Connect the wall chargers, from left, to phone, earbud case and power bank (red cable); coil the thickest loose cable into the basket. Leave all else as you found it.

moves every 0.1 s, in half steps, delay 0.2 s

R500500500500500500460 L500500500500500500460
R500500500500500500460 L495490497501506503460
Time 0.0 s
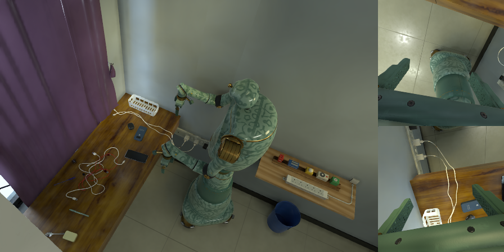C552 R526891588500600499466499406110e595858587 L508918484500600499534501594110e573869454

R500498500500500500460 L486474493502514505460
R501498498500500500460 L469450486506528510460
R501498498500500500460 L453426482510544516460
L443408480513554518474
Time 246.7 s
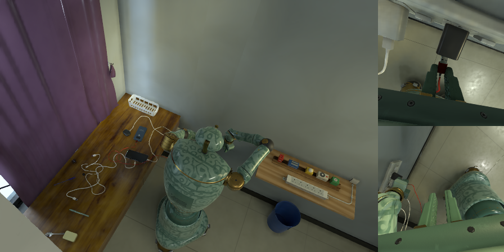C552 R618943539500600500538500407016e663851495 L591999583503600508595500469014e535924557

hold
hold
hold
hold
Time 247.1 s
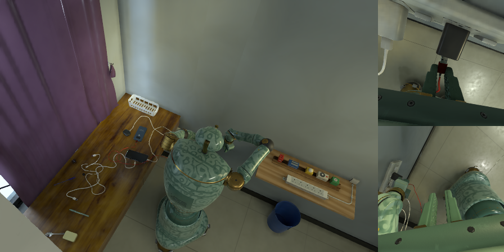C552 R618943539500600500538500407016e663851495 L591999583503600509595500469014e535924556

hold
L496500498
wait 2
L500498500
hold
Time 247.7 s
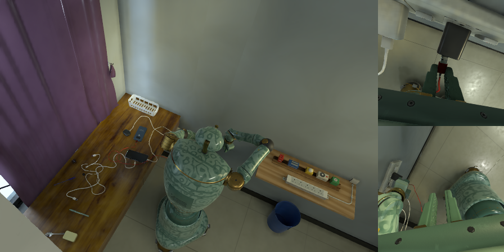C552 R618943539500600500538500407016e663851495 L591999583503600509595500469014e535924556

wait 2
L501498503
L502498505
L504500506
L504500506500500500500
L504500505
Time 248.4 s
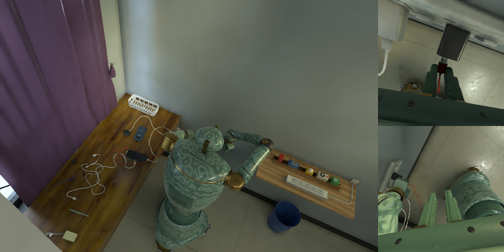C552 R618943539500600500538500407016e663851495 L591999584503600509595500469014e536924556

L504502505
hold
L503502504
L503502504
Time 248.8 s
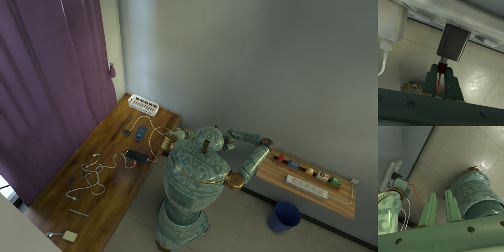C552 R618943539500600500538500407016e663851495 L591999584503600508595500470014e537925555

hold
hold
L503502504
L503504504
hold
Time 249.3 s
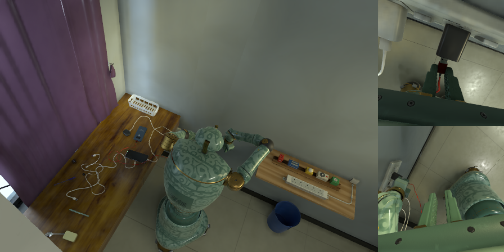C552 R618943539500600500538500407016e663851495 L591999584503600509595500470014e537925555

hold
hold
L504500502
L504500500
L507500499
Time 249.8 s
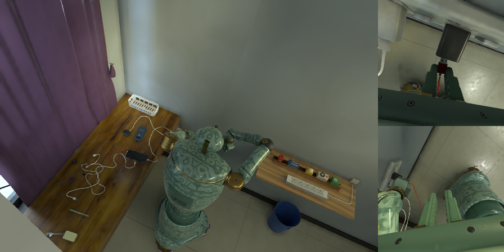C552 R618943539500600500538500407016e663851495 L591999584503600509595500470014e537925555

L510498498
L513498497
hold
L510498498
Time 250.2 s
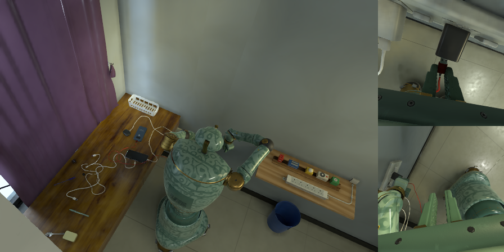C552 R618943539500600500538500407016e663851495 L592999583502600509595501470014e538925554

hold
hold
L504498500498504499500
L504496502497506501500
L503496504496508503500
